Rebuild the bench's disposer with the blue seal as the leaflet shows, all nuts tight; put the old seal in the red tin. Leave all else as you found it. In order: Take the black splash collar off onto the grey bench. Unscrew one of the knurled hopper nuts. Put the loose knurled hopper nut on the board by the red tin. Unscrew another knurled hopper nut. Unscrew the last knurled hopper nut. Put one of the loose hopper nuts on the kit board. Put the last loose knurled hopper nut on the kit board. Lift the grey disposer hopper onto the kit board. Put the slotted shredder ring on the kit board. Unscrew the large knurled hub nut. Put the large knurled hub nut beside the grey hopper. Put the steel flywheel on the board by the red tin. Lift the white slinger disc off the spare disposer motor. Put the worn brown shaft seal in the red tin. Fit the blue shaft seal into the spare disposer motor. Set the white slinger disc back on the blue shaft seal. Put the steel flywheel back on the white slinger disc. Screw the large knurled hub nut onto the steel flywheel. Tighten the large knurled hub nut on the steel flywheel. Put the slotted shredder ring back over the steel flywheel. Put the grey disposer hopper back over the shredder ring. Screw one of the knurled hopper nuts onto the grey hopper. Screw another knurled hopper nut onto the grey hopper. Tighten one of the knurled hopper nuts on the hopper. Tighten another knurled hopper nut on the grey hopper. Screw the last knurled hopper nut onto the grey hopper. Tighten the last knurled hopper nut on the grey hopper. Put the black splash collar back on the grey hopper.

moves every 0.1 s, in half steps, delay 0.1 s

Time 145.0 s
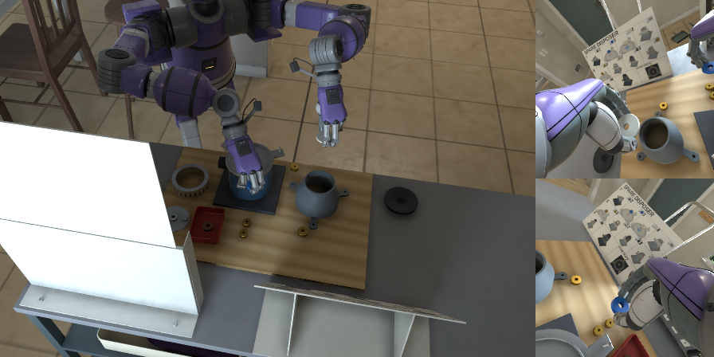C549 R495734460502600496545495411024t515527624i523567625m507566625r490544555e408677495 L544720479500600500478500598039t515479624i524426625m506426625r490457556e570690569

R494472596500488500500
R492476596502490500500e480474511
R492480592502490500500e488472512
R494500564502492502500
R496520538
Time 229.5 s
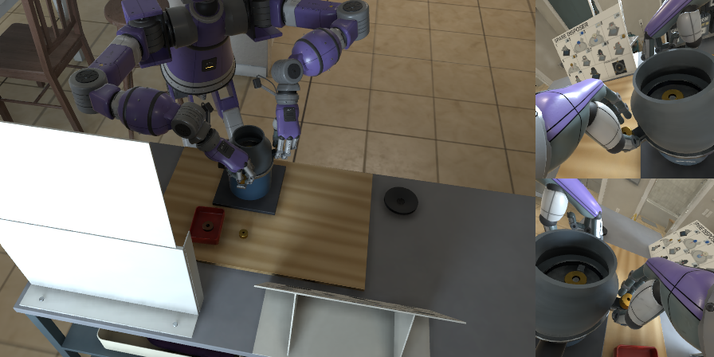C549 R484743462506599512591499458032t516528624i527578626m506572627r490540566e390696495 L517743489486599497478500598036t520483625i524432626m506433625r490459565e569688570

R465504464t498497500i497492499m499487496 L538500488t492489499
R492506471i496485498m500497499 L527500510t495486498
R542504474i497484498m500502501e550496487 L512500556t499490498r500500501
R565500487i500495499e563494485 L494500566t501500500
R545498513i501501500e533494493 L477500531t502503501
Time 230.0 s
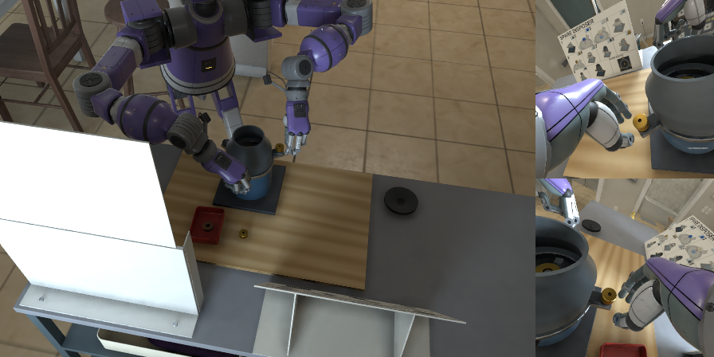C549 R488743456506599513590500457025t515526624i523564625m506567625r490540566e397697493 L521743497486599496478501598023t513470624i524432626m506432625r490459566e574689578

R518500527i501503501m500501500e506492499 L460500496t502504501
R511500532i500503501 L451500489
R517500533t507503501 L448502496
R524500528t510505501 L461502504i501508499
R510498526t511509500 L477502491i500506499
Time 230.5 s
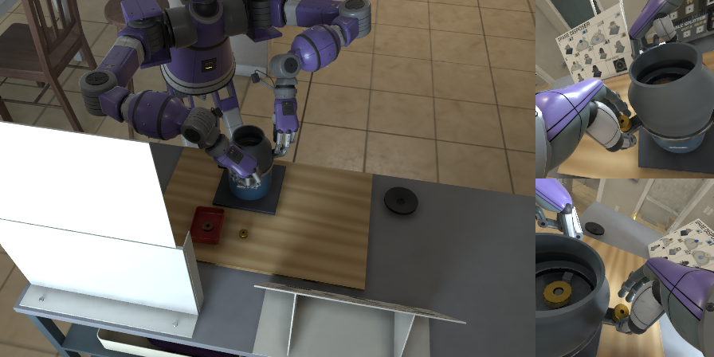C549 R493744463505599512590501457035t514517626i523568626m506568625r490540566e398695493 L511743495487599496478501597031t515474625i524433626m506423627r490459566e570688571

R476500525t509514499 L498502459i500501499m500512497
R451500515t503508499 L511502453m500511497e487496478
R455500501t501502500 L516500474m500504499
R468500483t498499500 L527498498m500499501
R471502465t497497500m499491498 L538500500t498496499m500497501
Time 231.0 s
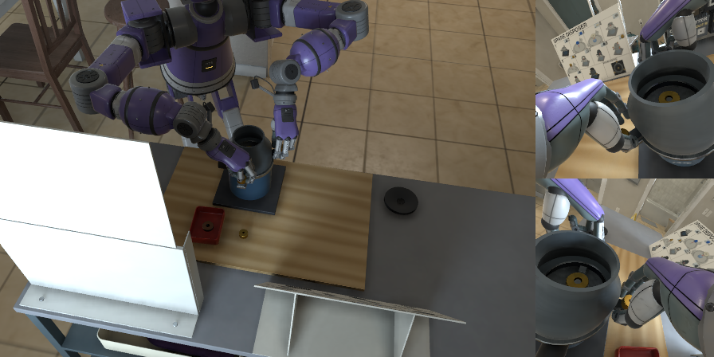C549 R485743464506599512591499458031t517529624i525573626m507578628r490540566e391696495 L515744489486599497478500598032t521480626i524433625m506434625r490459566e569688569

R468504459t497497500i500497499m499487497 L541500494t495494499
R465504464i498490498m500487496 L536500487t493489498
R492504473i497484498m500497499e506496499 L525500510t496486498
R542504474i498484497m500502500e550494487 L512500556t499491498
R565498487i499496499m500503501 L496500566t501500500
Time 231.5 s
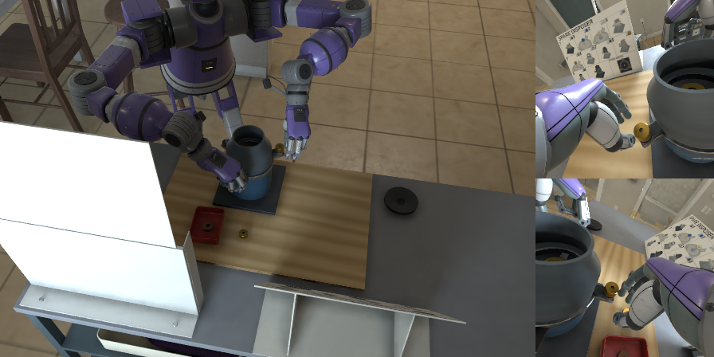C549 R484744456506599512590500457024t515526624i523565625m506565624r490540566e394696494 L521744493486599497478500598023t513471624i524433625m506432625r490459566e573689576

R544500515i500502501m500502501 L477502529t502503501
R518500527i501504501m500501501 L458500496t502504501
R511502532 L451500489i500499501
R517502533t507501500 L448500496e481490463
R524502528t510504500i500501500 L463500505i501508499e485490476
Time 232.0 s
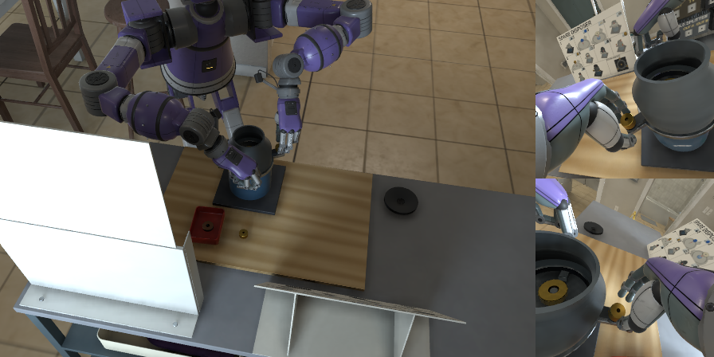C549 R492743462505599512590501457035t508517624i524567625m506568626r490540566e398695493 L512743495487599496477501597032t515474624i523430626m506424627r490459566e571688572

R511502524t512508500 L477502491i501506499m501507498e485494476
R476502525t510513499 L498504457i500502500m500512497
R453500515t505509499 L511502453i500499500m500511497
R455500501t502502500 L516500476i500497501m500503500
R468500483t498499500m500498499 L527500498m500499501
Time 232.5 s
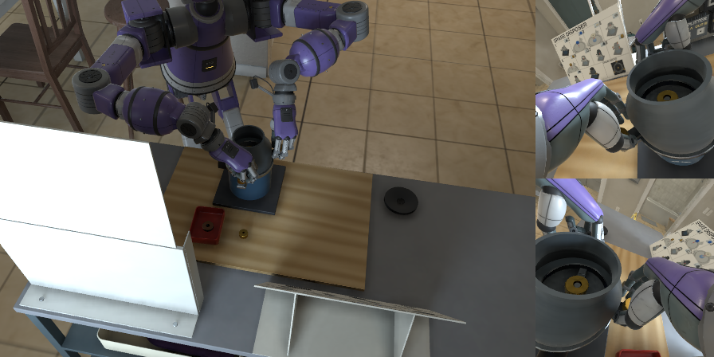C549 R486743466506599512590499457028t520529624i524568625m507576627r490540566e391695494 L512744489486599497478500598029t517478625i524433625m506435624r490459566e568688568

R473502466t496497500m499491497 L538500500t498496499i500499500m500497501
R468504459t496497500m499487496 L541500494t495494499
R463504464i497491499m499487496 L538500488t493490499
R492504471i496485498m500497499e506496499 L525500508t495487498
R542504474i498484498m500502501 L510500556t499492499e523498548
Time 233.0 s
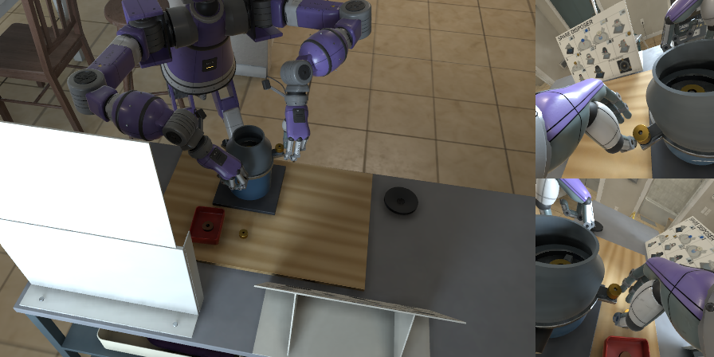C549 R481744457506599512590500457025t515526624i523569626m506564624r490540566e390696495 L521744489486599497478500598026t513473624i524432625m506432625r490459566e571690573

R564498479i500496499 L506500570t501500500e521496552
R540500492i501502500 L504500541
Ri501504501 Lt502503500
R497500495 Lt501502500
hold
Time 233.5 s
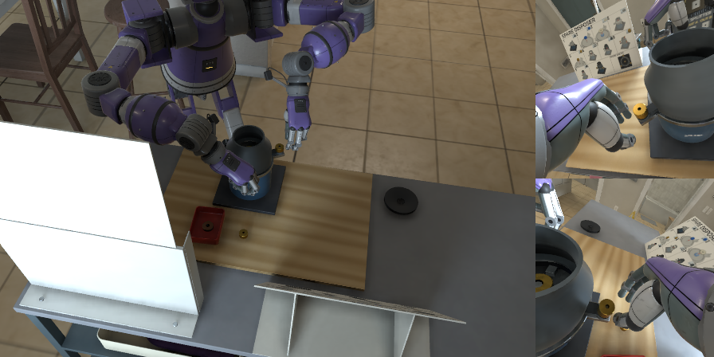C549 R489744455506599512590500457026t515526624i524568625m506567625r490540566e399696493 L521744498486599496478501598027t515474624i524432625m506432625r490459566e574689580

hold
hold
R504500515 L481500493
R508500529 L463500488
R511500534 L457500490
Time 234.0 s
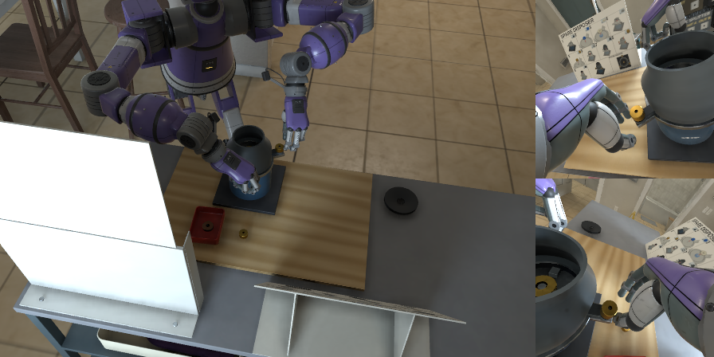C549 R490744457505599512590500457026t512526624i524568626m506567625r490540566e398696493 L519744497487599496477500597027t515474624i522432625m506432625r490459566e573689577

R517500537 L449500492
R522500532t509502501 L453502501i501507499
R521502523t512507501 L467500503i500508499
R499502522t513511500 L489502478i500503500m500510498
R471500518t508513499 L507502453i500501500m500512497e486496474
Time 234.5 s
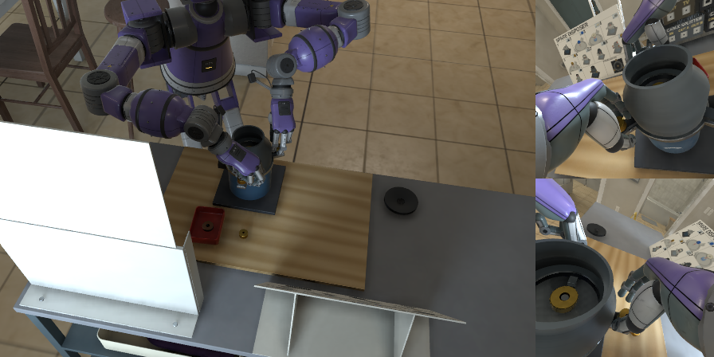C549 R493744464505599512590500457030t516523625i524568626m506567625r490540566e397695493 L511744493486599496478500597028t515474624i523435625m506428626r490459566e569688569

R461500504t504509499 L514500464i501498500m500509497
R467500491t502504499 L519500493i500498500m500501500
R474500474t498499500m500499500 L534500503m500498501
R473502462t496496500m500495499 L540500500t497497500m500497501
R469502463t496495500m500494498e487500504 L542500492t494494499
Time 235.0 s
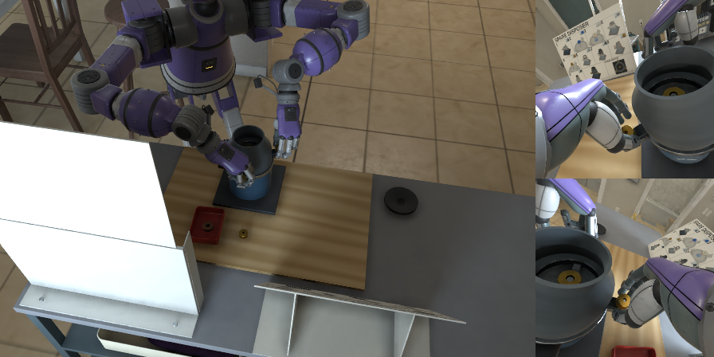C549 R485743461506599512591500457027t518529624i526574627m506569626r490540566e392696494 L517744490486599497478500598034t519482625i523433625m506433625r490459566e570689571

R476504472i498492498m500498499 L533502493t494490498m500499500
R513502478t498498500i498490498 L521502523t497489498
R549502483m500501501 L508500556t500497499
R548500505i500500501 L488500541t501501500
R527500524 L467500507t502502501e491492480
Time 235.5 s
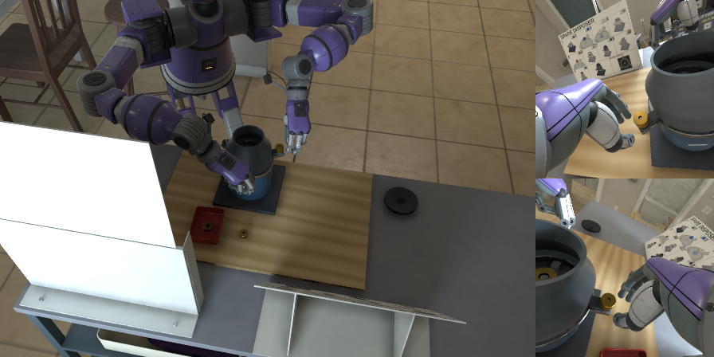C549 R489744457505599513590501457026t515526624i523566625m506568625r490540566e398696493 L521744496486599496478501598025t514472623i523433625m506432625r490459566e573690578

R512500530 L453500489t501502501e481488463
R513500532t504501501i500501500 L455500491e483490465
R522500530t508502501 L464500501
R523500524t509505501 L474500500i500503500
R499500520t509510499 L489502480i500501500m500505499
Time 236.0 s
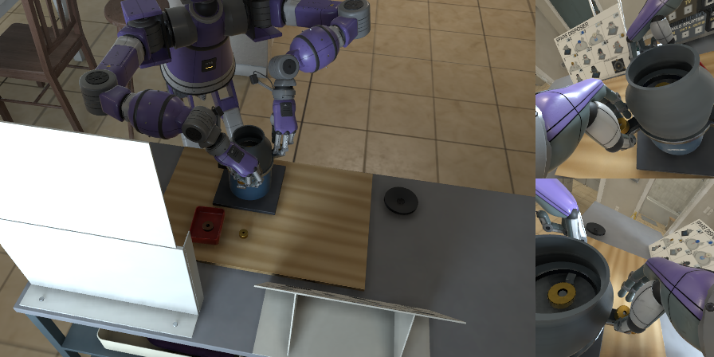C549 R493744463505599512590500457034t514519626i524568626m506568626r490540566e398695493 L511744494486599496478501598030t515474624i523432625m506427626r490459566e569688570

R469500516t505511499 L504502460m500507499
R461502502t503507499 L512500472i501497500m500503499
R467500489t502503499 L521500495m501500500
R474500474t498498500e490498502 L534500501i500499500m500499500
R471502461t496496500m499494498 L541502498t498497499
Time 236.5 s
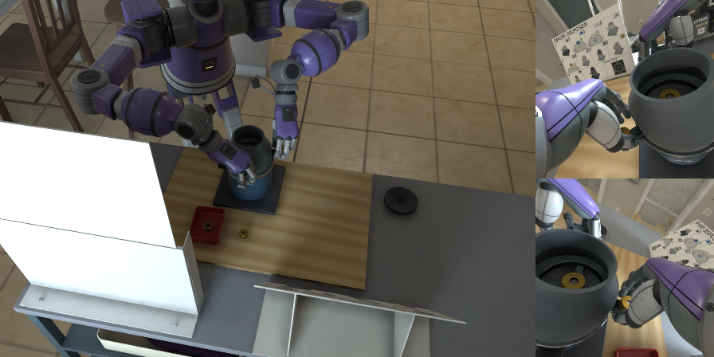C549 R486744463506599512591500458027t519530624i524571626m507574627r490540566e392695494 L515744490486599497478500598032t520479625i524432625m507433625r490459566e569689569

R469502463m499492497 L540502492t494494499
R474504470i498492498m500497499 L533500493t494490498
R513502478i498490498m500500501 L521500523t497489498
R549500483m500501501 L506500555t500496499e520496541
R550500503i500500501m500501500 L488500541t501501500
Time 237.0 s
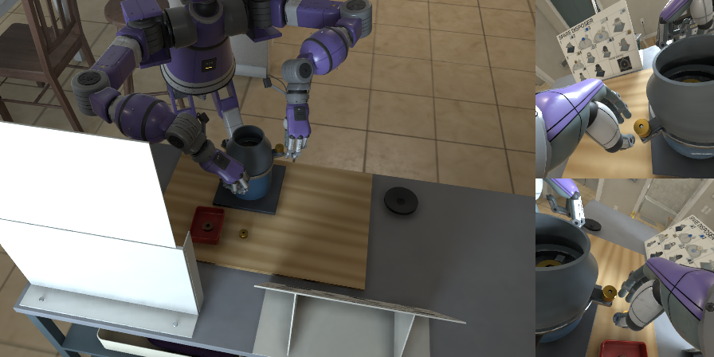C549 R488744456505599513590500457025t515526624i523566625m506567626r490540566e396696493 L521744496486599496478501598024t513472623i523432625m506433625r490459566e573690577

R525500524 L469502505t502503501
R512500530i501502500 L455500489
R513500534 L453500491
R522500532t508500501 L462500500i501504500
R522502528t513500501 L474500500i500502500
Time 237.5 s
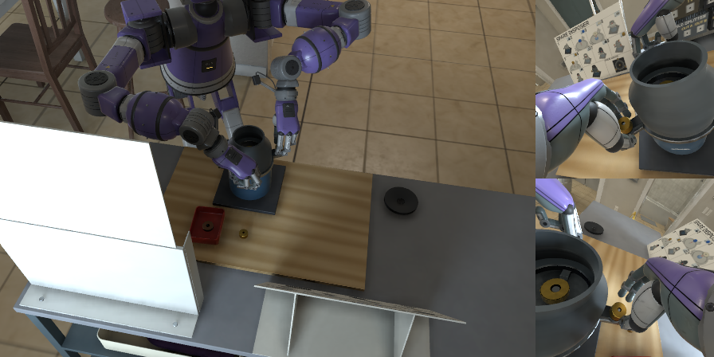C549 R491744461505599511590500457029t502524623i524568625m506568625r490540566e398695493 L512744494486599496478500598029t515475624i524432625m506429626r490459566e570689571

R502502529t518502501e491490503 L491500480
R477502531t524505501 L503500464m500505499
R468500513t521508500 L512498473i501496501m500502500
R467500489t501503500 L521500493i501498500m501500500
R472500472 L532500501m500499500
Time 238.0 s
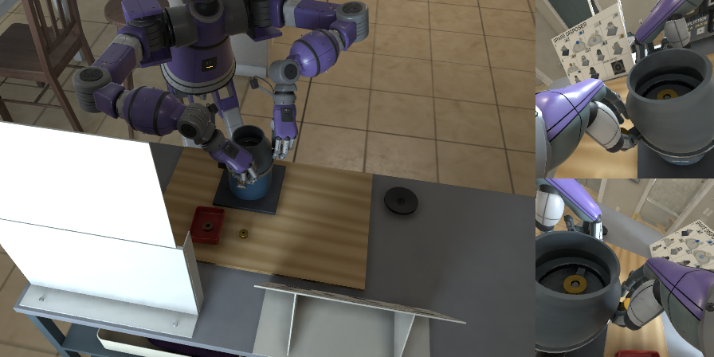C549 R487744465506599512591500458028t523527624i524568625m507573626r490540566e392695494 L513744489486599497478500598029t518476625i524432625m506433625r490459566e569689568

R472502459t493499500 L540500500t497497499e511496522
R469502461t495499500i498497500m500493499 L542500492t493495499
R476502472i497492499m500497499 L536500491t493490498
R513502478i498491499m500499500 L521502523t496488498
R549500481m500501500 L508500556t500496499
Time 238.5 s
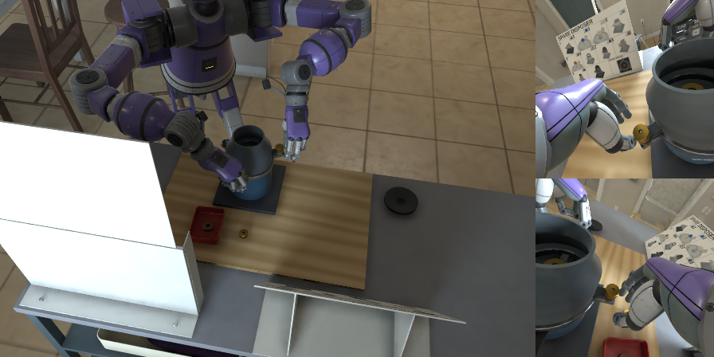C549 R485744456506599513590500457025t515526624i523567625m506567625r490540566e393696494 L521744492486599497478500598025t513472624i524432625m506432625r490459566e572689574

R548498505i501500500 L488498541t502501501
R526500526 L469500507
R511502532 L455502489t501502501
R513502532i500501500e498488502 L453500491
R520500529t508500501 L462500498i500503500e486490472
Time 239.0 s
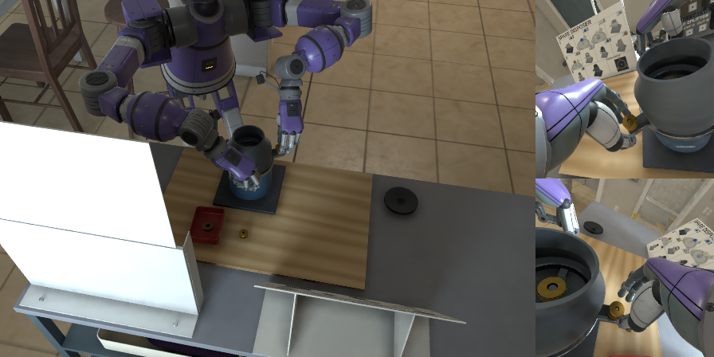C549 R491744460505599511590500457028t504525623i524568625m506568625r490540566e397695493 L513744494486599496478500598029t515474625i524431625m506429626r490459566e571689572

R522500528t512501501 L474498500
R502500529t517503501 L491500480
R477502531t523505501 L503500464m500504499
R468500513t521509500 L512498473
R469500489t502503500 L521500493i501498500
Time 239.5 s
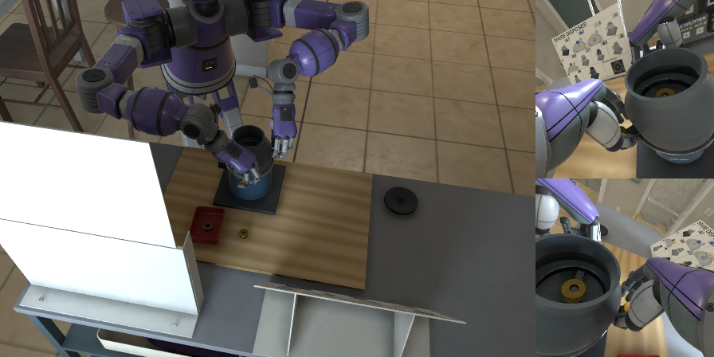C549 R488744465506599512590500457027t523527624i524568625m507571626r490540566e393694494 L512744489486599497478500598028t516476625i524433626m506433625r490459566e568689568

R474500472t496500500 L533500499i500499500m500499500
R472502459t493498500 L541500498t497498499m500499500
R467502461t495499500m499494499 L542500492t492496499
R476502472t497499500i498491499 L541500494t489493498
R515502480i498491499m500499500 L535500523t488488498e519494537
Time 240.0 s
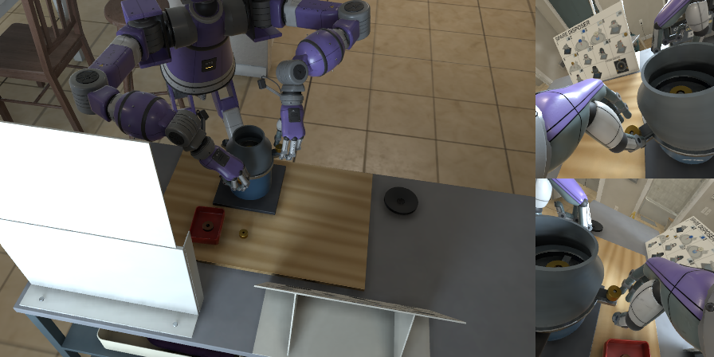C549 R481744457506599512590500457026t515526624i524568625m506567625r490540566e390696495 L519744490486599497478500598037t521484625i524432625m506432625r490459566e571690572

R553500482i499497499m500501500 L527500552t486483498
R550500503i500501500e540490492 L492502537t494492498
R525500524m500501500 L467500507t499500500
R509500532 L453498491t501503501
R513502534 L455500491t502503501i500501500
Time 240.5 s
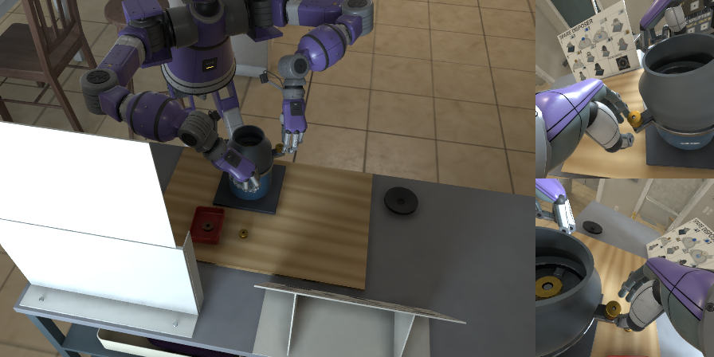C549 R490744459505599512590500457028t510525624i523568625m506568625r490540566e397695493 L516744495486599496478501598027t513472624i524429626m506432625r490459566e572689574

R522500530t506501500 L466500499i500504499
R522500526t511501501 L476500500
R502500529t516504501 L489500480t501501500m501504499
R477500529t521507501 L504500462i501499500m500505499
R468500511t518510500 L512498472m500502500
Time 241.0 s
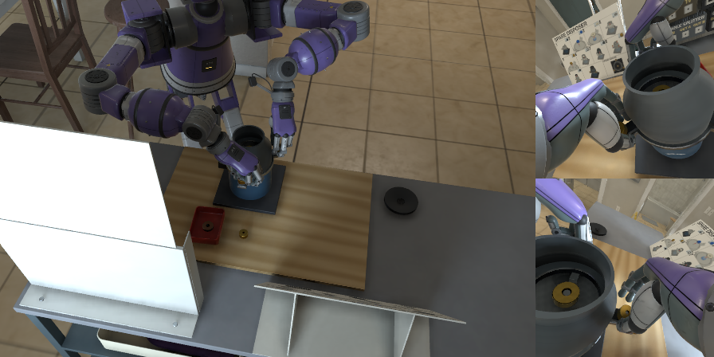C549 R490744465505599512591500458028t517524625i523568625m506568625r490540566e395694493 L512744490486599497478500598026t515474624i523434625m506432625r490459566e568689568

R467500489t501502500 L521500493i501497501
R472502472t495499500 L532500501t499498500m500499500e511494520
R471502461t493498500m500494498e494502501 L541500498i500500501
R467502461m500494498e487500504 L540500492t494494499i500501500
R472498472i498491499m500498500 L538498489t490490498
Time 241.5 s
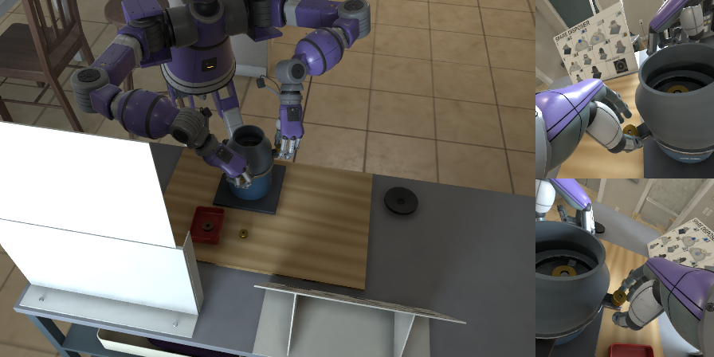C549 R483744459506599512590500457030t516526624i524575626m506568625r490540566e391695495 L517744489485599497479500598038t525485626i524432626m506432625r490459566e570688571

R496482483i499490498 L531480507t488486498
R522464489i500497499m500501500 L526462526t487481498
R523472495i500501500m500501500 L508470526t496490498
R506490499 Lt501500500
Lt502504501
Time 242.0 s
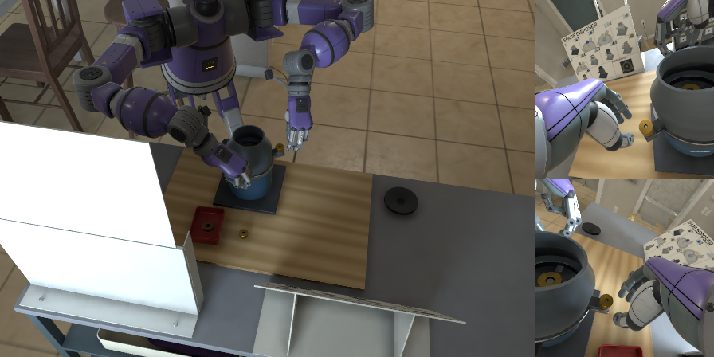C549 R485738457505599512590500457026t515526624i523567625m506568625r490540566e394693494 L522739493486599496478501598022t512470623i524432626m506432625r490459566e572687577

hold
R502500500 Lt501503501i500499500
Lt500509502i500490501m500496501r500501501
L500500500t499528501i500469498m500479501r499501513
Lt498545493i498454490m499462496r497477541
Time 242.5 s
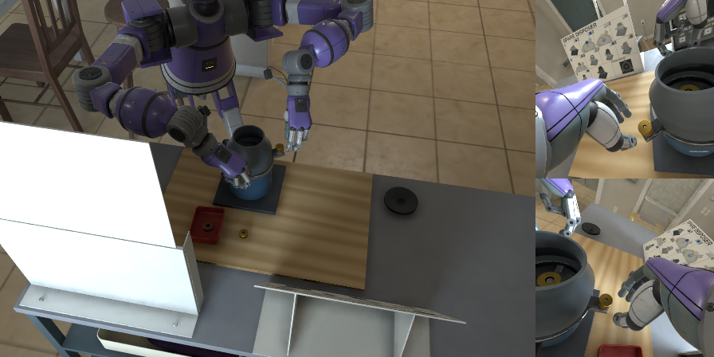C549 R484738456506599512590500457026t515526624i523568625m506568625r490540566e394693494 L521739493486599496478500598061t514491626i524411626m506419626r490461575e572687576

Lt500550483i497452482m498450486r497438546
Lt499536482i497468484m498459483r498412521
Lt501519487i499484490
Lt501506493m499490493
Lr500491494
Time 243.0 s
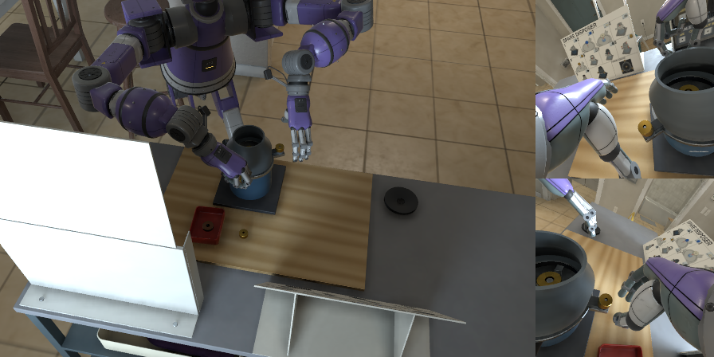C549 R484738456506599512590500457026t515526624i523568625m506568625r490540566e394693494 L521739493486599496478500598096t514536607i521370608m504371609r487372607e572687576

R500500498t500497500i500503500m500503500 L504502499t501497503i500504504m500503503r500502503
R504494488500502500500t500496500i500504500m500504500 L527508494502494498500t500491508i500510508m500510508r500509508
R506494477502506498500 L555518486502490498500t500489509i500514511m500512510r500512510
R509524467502510498500t500498500 L578526479500486498500t500489507i500508505m500511508r500506504
R510560461502510498500 L588530477501484496500i500506504m500505504r500505503
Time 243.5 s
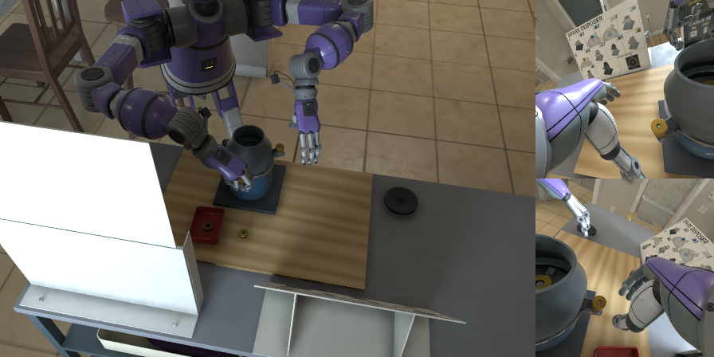C549 R485740452507599513588500453034t515522624i523571625m506572625r490540566e396695493 L532742490487599496472500596096t515525616i521383618m504382618r487381615e574689578

R510578457502510498500e529532492 L597534476503482494500t500497503i500505502m500501500
R508580459502512498500 L597532476503482494500t501490504i499514505m500505500
R508580461502512498500 L599532476501482496500t500504497i500501500m500501501e502508502
R508576463502510498500 L597532476501482496500t500502498i500496498
R506568473500508498500 L599532474503482494500t500493502i500500501m500501500
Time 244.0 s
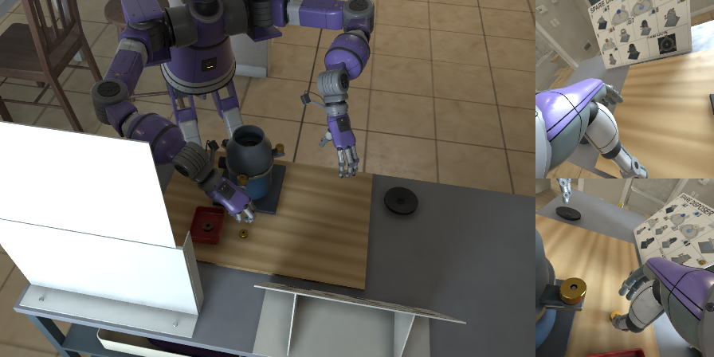C549 R488761441510598515584501445034t515522624i523571625m506572625r490540566e405705492 L558751484492600497456499590096t515522617i521388619m504385620r487384616e574693579

R504558484 L599534474503482494500t501473507i500514504m500507501
R501538492500502500500 L595532476501484494500t500502499i500498499m500499500
R500522498 L593530475501484494500m500497500
R500512500 L595530474501482496500
R500504500 L595532474501482496500e480516457
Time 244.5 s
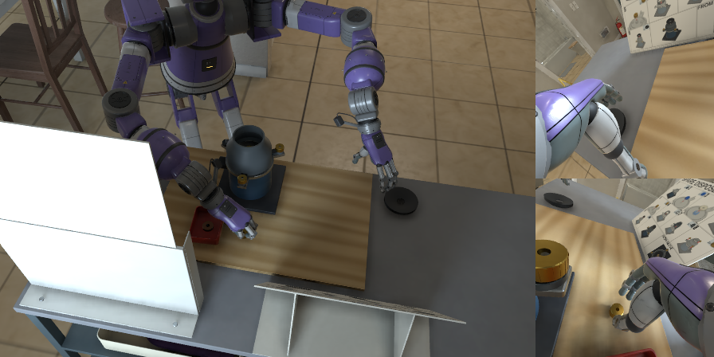C549 R489770439510598515582500443034t515522624i523571625m506572625r490540566e408711492 L585760477496600499442498582096t515520618i521386619m504385620r487384616e572698572

L597534474501482494500i500499500
L593530475501484494500
L565536481501488496500
L540544488501492496500
L517536492
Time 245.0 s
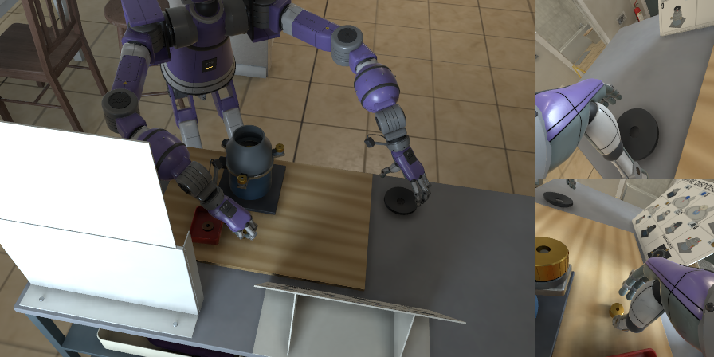C549 R489770439510598515582500443034t515522624i523571625m506572625r490540566e408711492 L606771472499600500432499574096t515521617i521385619m504385620r487384616e564707559

L505522497498498498500
L498510498
hold
hold
hold
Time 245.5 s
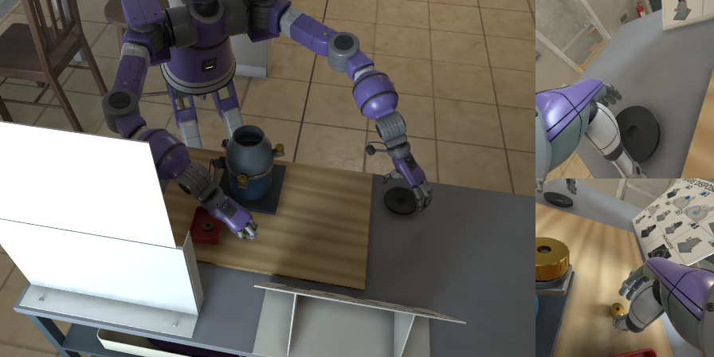C549 R489770439510598515582500443034t515522624i523571625m506572625r490540566e408711492 L606773472500600500432500573096t515521617i521385619m504385620r487384616e563709558

R502510502500500498500
R502518502
R500522502
R500522500
R500520500
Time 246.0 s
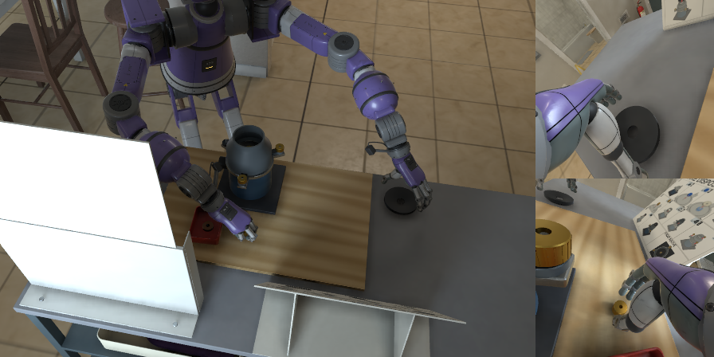C549 R489775439511598516582500443034t515522624i523571625m506572625r490540566e408714492 L606773472500600500432500573096t515521617i521385619m504385620r487384616e563709558

R502512500
hold
hold
Rt500503500i500498500m500498500
Rt500509500i500492500m500493500
Rt500512500i500489500m500489500
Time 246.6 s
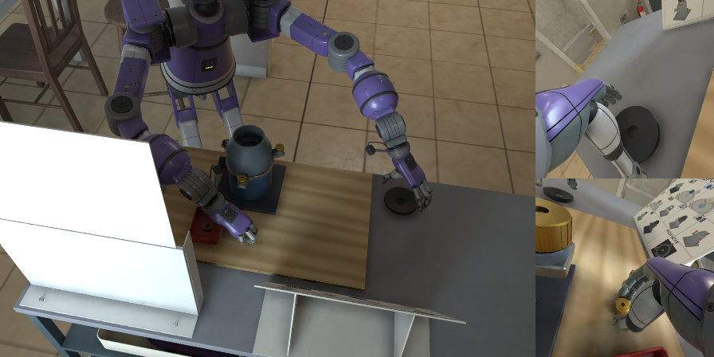C549 R489776439511598515582499443029t515525624i523569625m506570625r490540566e408714492 L606773472500600500432500573096t515521617i521385619m504385620r487384616e563709558

Rt500511500i500489500m500489500
Rt500498500i500498500m500495500
Rt501504498i500498499m500499499
Rt501512496i499496498m500497498r500501498
Rt502519494i499493497m499494497r500500497
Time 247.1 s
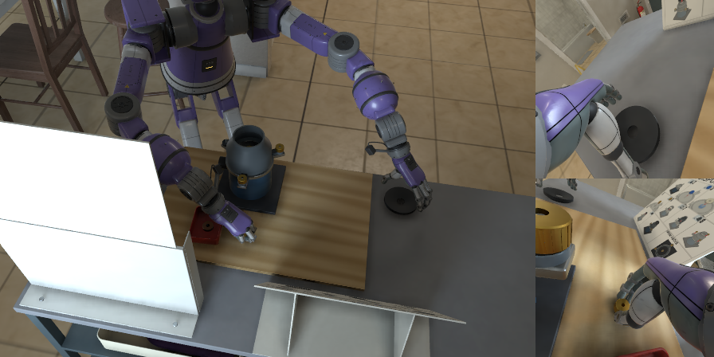C549 R489776439511598515582499443018t515531624i524563625m507565625r490540566e408714492 L606773472500600500432500573096t515521617i521385619m504385620r487384616e563709558

Ri498492497m499492497
R498496500i498491497r500500497e500490498
R498486500r500500497
R497454504500504500500
R498422512500508500500r500501497
